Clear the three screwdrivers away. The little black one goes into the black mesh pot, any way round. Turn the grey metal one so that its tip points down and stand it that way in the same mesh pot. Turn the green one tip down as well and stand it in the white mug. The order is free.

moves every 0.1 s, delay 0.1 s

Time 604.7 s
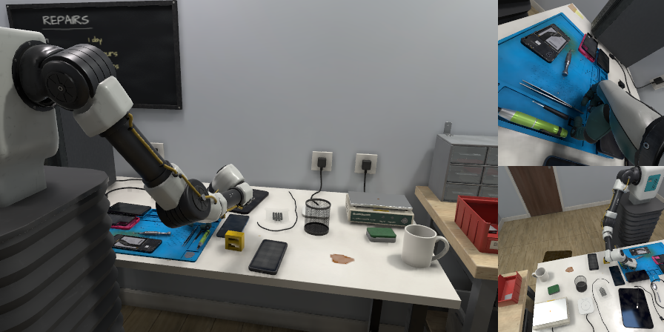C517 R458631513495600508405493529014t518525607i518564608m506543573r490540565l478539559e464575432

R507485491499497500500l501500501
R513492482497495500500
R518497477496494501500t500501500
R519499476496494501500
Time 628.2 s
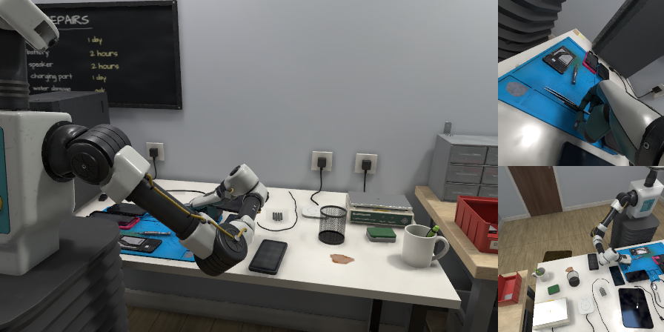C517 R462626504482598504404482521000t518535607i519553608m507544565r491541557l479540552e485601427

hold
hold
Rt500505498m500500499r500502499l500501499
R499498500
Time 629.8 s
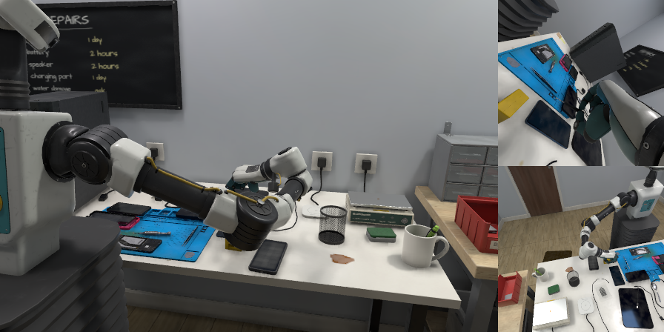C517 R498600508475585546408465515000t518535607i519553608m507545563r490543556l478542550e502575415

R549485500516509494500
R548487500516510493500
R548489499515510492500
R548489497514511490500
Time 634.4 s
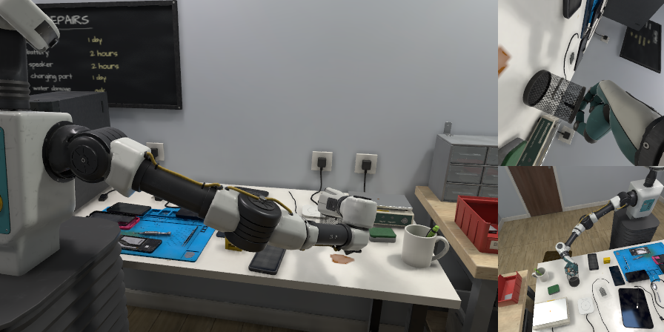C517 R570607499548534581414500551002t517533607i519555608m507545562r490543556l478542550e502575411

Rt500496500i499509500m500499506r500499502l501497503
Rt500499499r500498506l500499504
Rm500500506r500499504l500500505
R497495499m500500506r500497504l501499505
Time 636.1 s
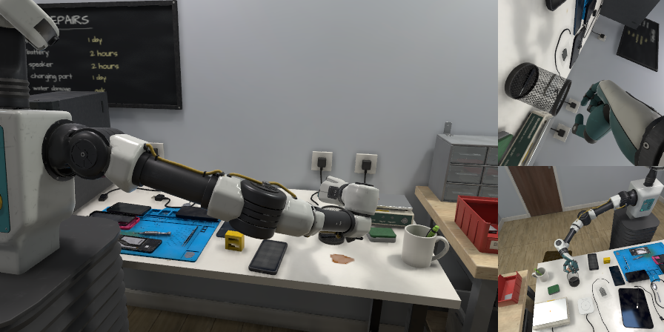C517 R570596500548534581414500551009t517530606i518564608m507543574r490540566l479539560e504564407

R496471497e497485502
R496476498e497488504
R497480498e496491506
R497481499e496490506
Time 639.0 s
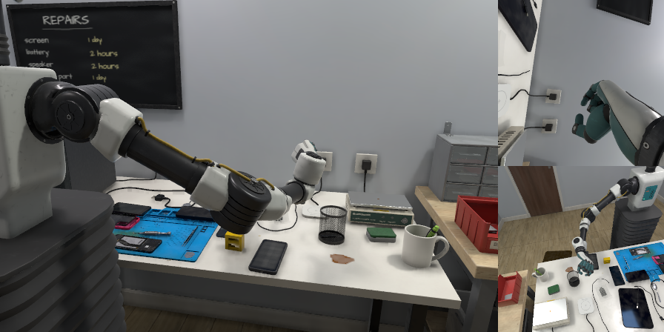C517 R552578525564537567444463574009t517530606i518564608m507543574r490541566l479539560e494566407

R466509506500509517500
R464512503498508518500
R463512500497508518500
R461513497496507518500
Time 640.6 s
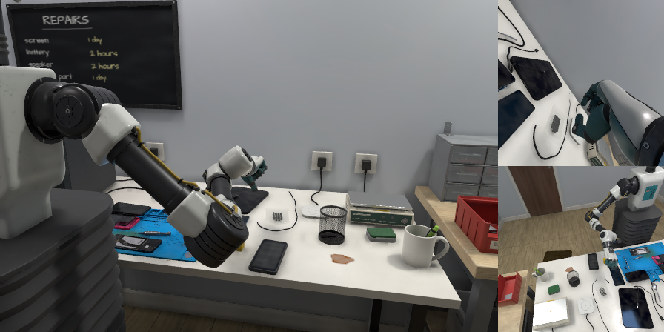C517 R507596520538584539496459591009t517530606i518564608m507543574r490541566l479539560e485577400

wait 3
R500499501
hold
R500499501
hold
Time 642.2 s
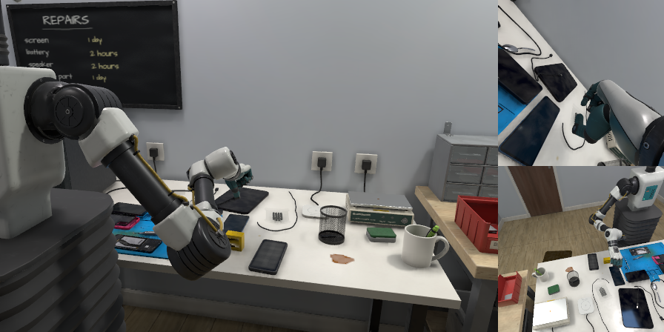C517 R489603514521594527508471595009t517530606i518564608m507543574r490541566l479539560e473588401

R454514486492500514500
R453514486492499514500
R453514487492498514500
R453514488492497514500
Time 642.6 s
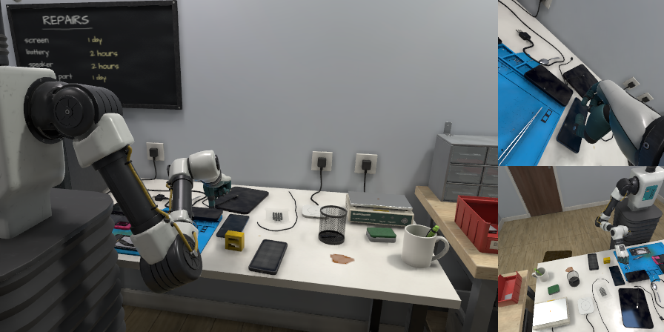C517 R469610508501599517512483598009t517530606i518564608m507543574r490541566l479539560e458597403

R453514488493497513500
R453514487493496513500
R454514487494495513500
R456515488495495512500
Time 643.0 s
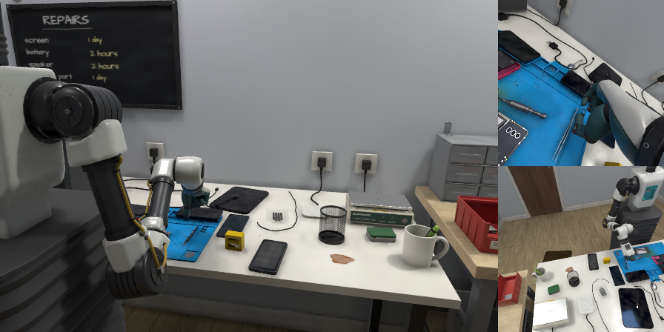C517 R449617502482598507508494599009t517530606i518564608m507543574r490541566l479539560e440603404

R460516489495495511500
R470518492496496508500
R482519496498498505500
R492516498
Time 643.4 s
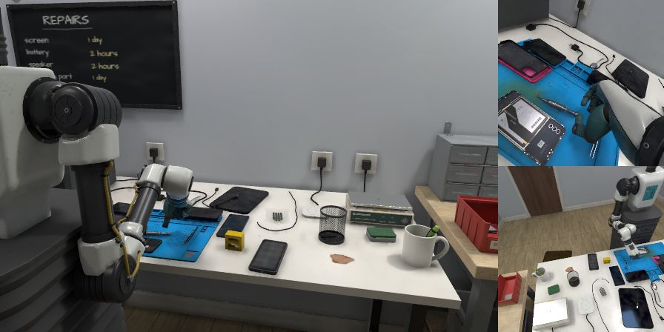C517 R436624499470596501503500600009t517530606i518564608m507543574r490541566l479539560e427604403

R497511499500500501500
R499505500
hold
hold
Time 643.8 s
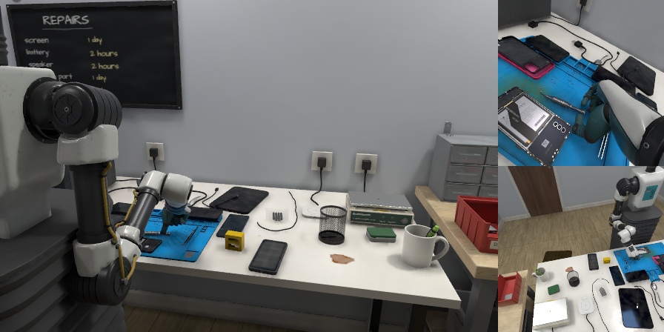C517 R436627498469595501503500600009t517530606i518564608m507543574r490541566l479539560e426604402

R496503503500500502500
R492508505500500504500
R493511505500500504500
R495510503500500503500
R498508501
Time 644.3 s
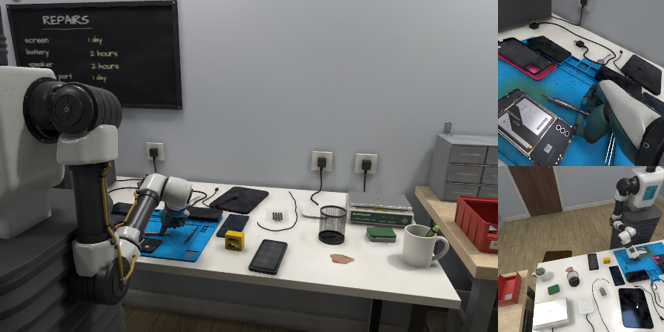C517 R433631500465594501503501600009t517530606i518564608m507543574r490541566l479539560e426604402

R499506500
hold
R499500500
hold
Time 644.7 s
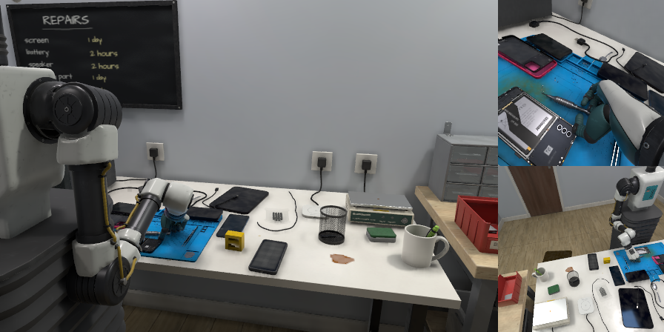C517 R433633500464593501503501600009t517530606i518564608m507543574r490541566l479539560e426604402

hold
hold
Rt500505500i500495500
hold
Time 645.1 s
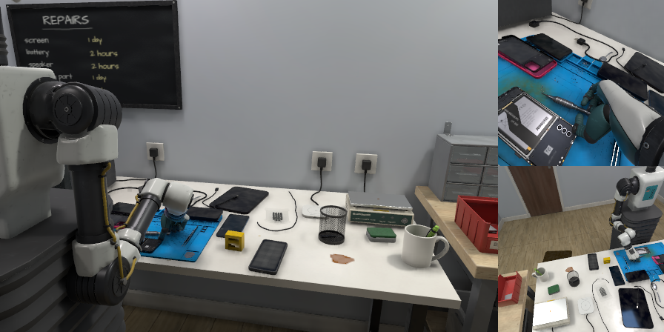C517 R433633500464593501503501600009t517530606i518564608m507543574r490541566l479539560e426604402

Ri501495500
Rt500502500i501495500
Ri501495500
Rt500502500i500495500
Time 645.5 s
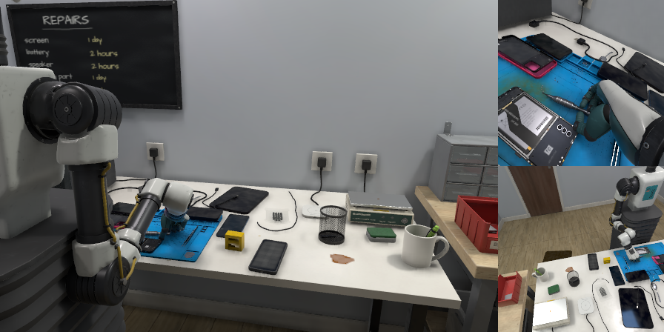C517 R433633500464593501503501600001t518535606i519557608m507543574r490541566l479539560e426604402

Rt500499499i500499499
Rt500501498i500498498m500500499r500500499l500500499
Rt501504497i501496497m500500497r500500497l501500497
Rt501505497i501495497
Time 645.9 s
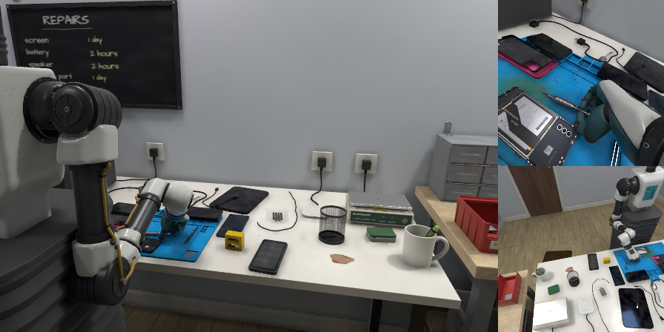C517 R433634500464593501503501600000t518534606i519555608m507543573r490541565l479539559e426604402

Rt500506498i501494498m500500497r500500497l501500497
R499497500m500500497r500500497
R499494500m500500497r500500497l500500498
R499490500t501506498i501494497m500500497r500500497l500500498
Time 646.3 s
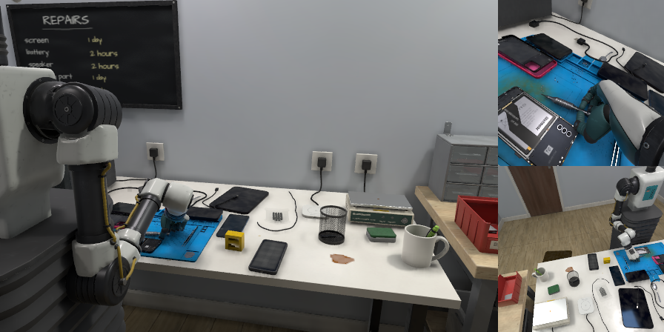C517 R433633500464593501503501600000t517535606i519554608m507544569r490540561l479539556e426604402

R499487500m500500497r500500497l500500498
R499483500
R499479501m500500497r500501498l500501498
R499478501
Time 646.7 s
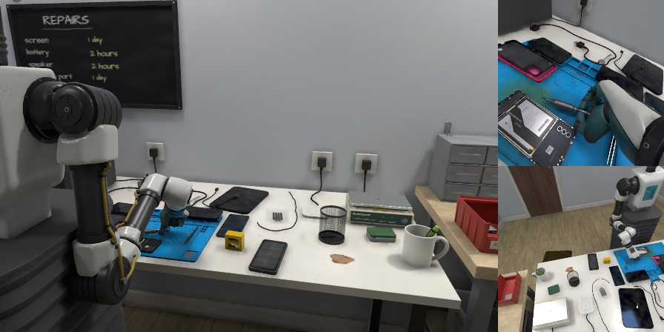C517 R433628500464593501503500600000t517536606i519554608m507544566r491540558l479539553e426604403

R499481500
R499488500m500501499r499501499l500501499
hold
hold
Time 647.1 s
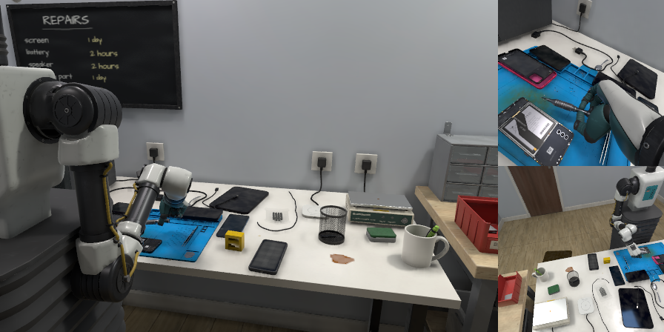C517 R433622500464593501503500600000t517536606i519554608m507544563r490541557l478541552e427604405

Rr500501499l500501499
hold
R501497500
R504493500500500499500
R512486500500500496500
R523480500499501493500
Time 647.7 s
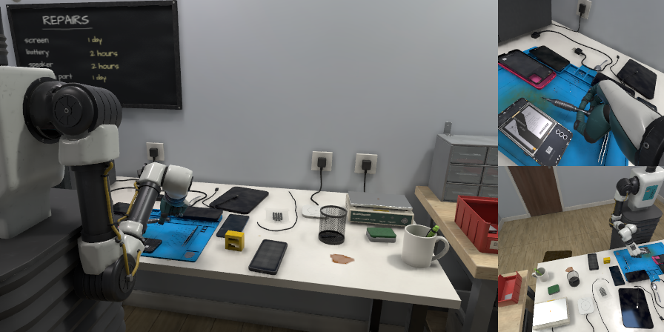C517 R434620500465594501503501600000t518536606i519554608m507545563r490542556l478542551e430604405

R533475500497502490500
R539472500497502489500
R542470500497502487500
R542468499497503486500
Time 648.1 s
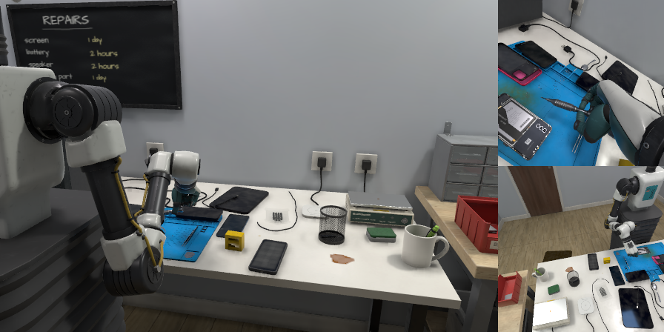C517 R449610500479598498506503600000t518536606i519554608m507545563r490542556l478542551e451600408

R541468499497504486500
R541470498497504486500
R543474499497504485500
R545480499497504484500
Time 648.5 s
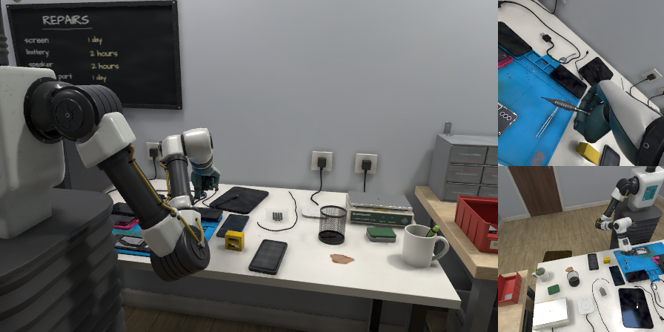C517 R468598499499600495512506599000t518536606i519554608m507545563r490542556l478542551e473589410

R547482499497505484500
R547481499497505484500
R547479500497504484500
R546479500497504484500
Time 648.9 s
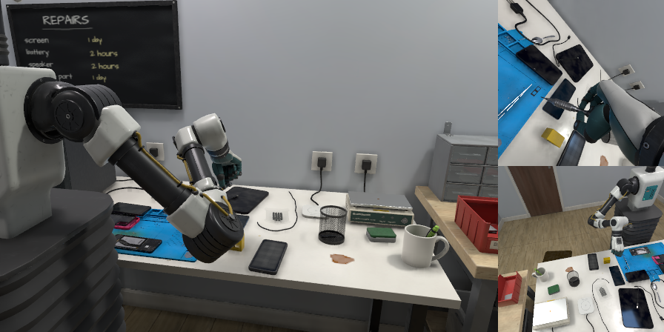C517 R489590498520597489520506598000t518536606i519554608m507545563r490542556l478542551e487576409

R547480501498505484500
R548484503498505484500
R549486503498505483500
R549488501497505483500
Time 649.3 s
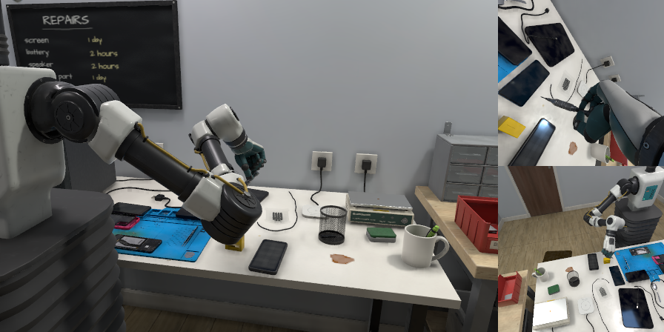C517 R511583499541590484528504596000t518536606i519554608m507545563r490542556l478542551e491571411

R549489499496505483500
R549490497495506484500
R549492497496507484500
R550495499497507485500
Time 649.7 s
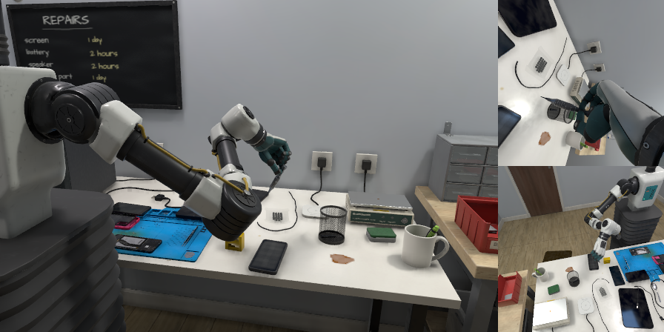C517 R532579498558577475537503593000t518536606i519554608m507545563r490542556l478542551e491572415

R550499500497507485500
R552502499497508484500
R548506498495507485500
R543508497493505486500
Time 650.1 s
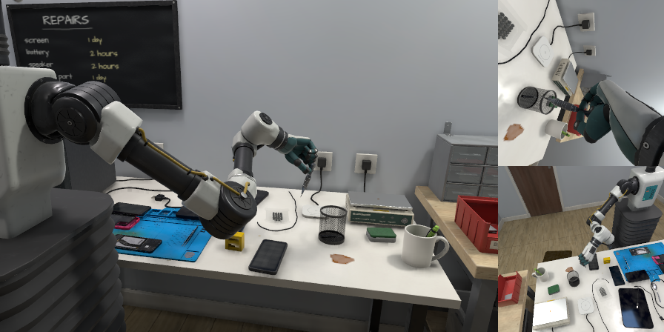C517 R555578497569563464547498588000t518536606i519554608m507545563r490542556l478542551e488575423

R532507498492503488500
R520506498493502491500
R509503499496500494500
hold
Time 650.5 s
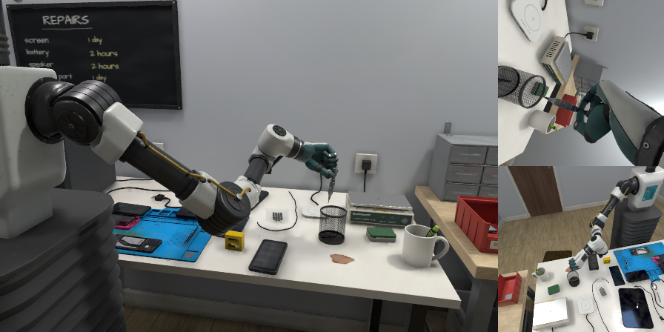C517 R568581496575548455551500586000t518536606i519554608m507545563r490542556l478542551e485577428

R499499499
R499498500500500500500
hold
hold
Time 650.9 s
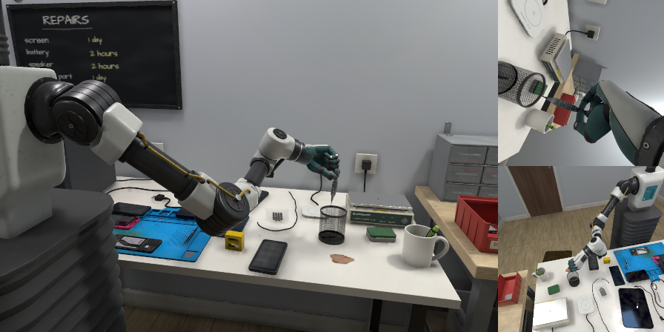C517 R568581496576547455551500586000t518536606i519554608m507545563r490542556l478542551e485577428

R498499499
hold
R499504498
R499512498
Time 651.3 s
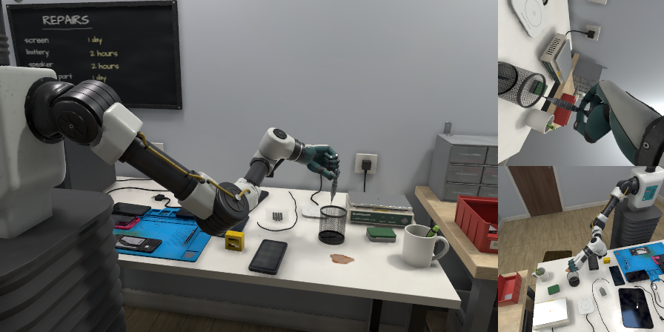C517 R568581496576547455551500586000t518536606i519554608m507545563r490542556l478542551e485577428

R499523497i502493496r500501500
R499530498501501500500
R499535498
R498536499500500500500
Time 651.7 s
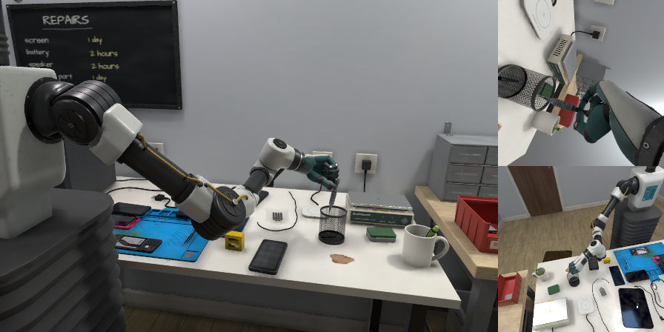C517 R568592495576547455551500586000t518535606i521554608m507545563r490543556l478542551e481581428

R498532499
R498526499
R499518499
R499510499
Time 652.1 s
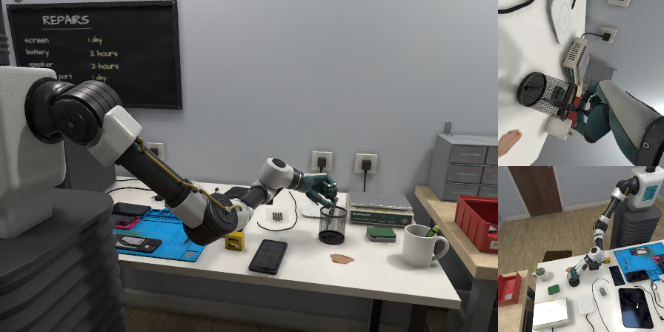C517 R568606495576547455551500586000t518535606i521554608m507545563r490543556l478542551e478584428

R499503499
hold
hold
hold
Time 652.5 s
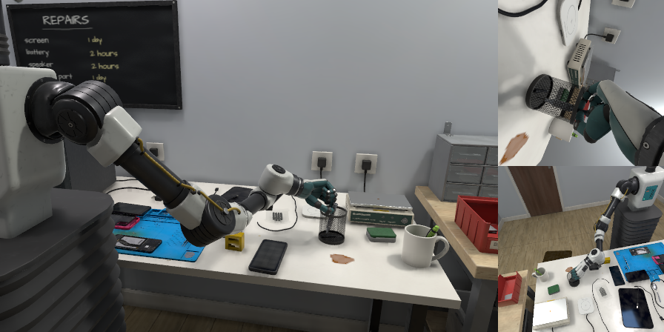C517 R568608495576547455551500586000t518535606i521554608m507545563r490543556l478542551e477584428

hold
hold
R499496499
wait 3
R499498499t501503499i500496498
Rt499500500i500499500
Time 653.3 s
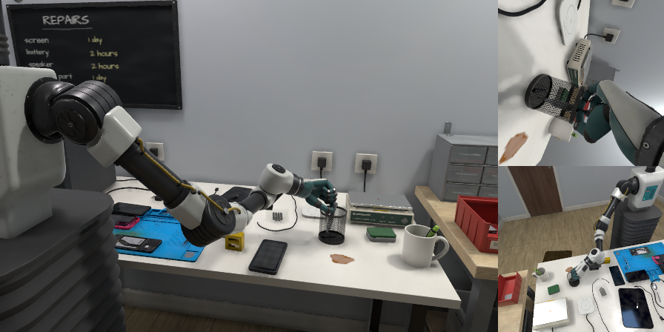C517 R568608495576547455551500586000t518535606i521554608m507545563r490543556l478542551e477584428

Rt500498500i500502500
Rt500495501i500504500
Rt500490499i500513499m500499503r500499502l500499501
Rt500493500i498512500m500500506r500500504l501497503
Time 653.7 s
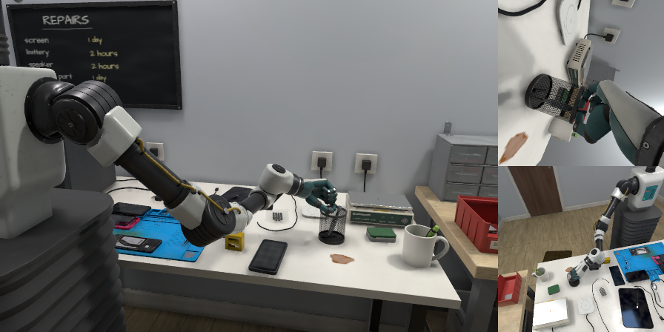C517 R568608495576547455551500586008t517529607i521560608m507544564r490543556l478542551e478584428

Rm499500506r500499504l500499504
R499498499i498502500m499500506r500497504l501498504
R499496499i498500500m500499505r500498504l501499505
R499492499r500499505
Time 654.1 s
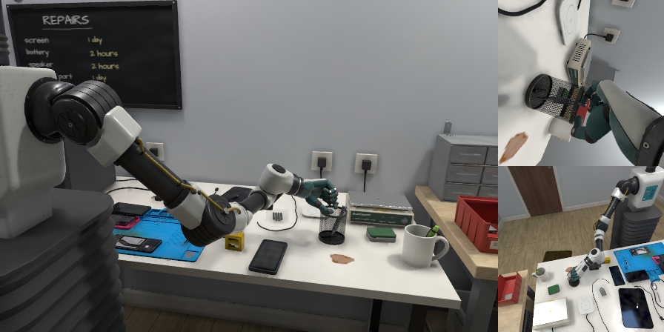C517 R568608495576547455551500586015t518526607i518567608m506544572r490540562l479539556e478584428

R499483499m500500502l500500503
R498473499
R492468496r500500501
R482468492
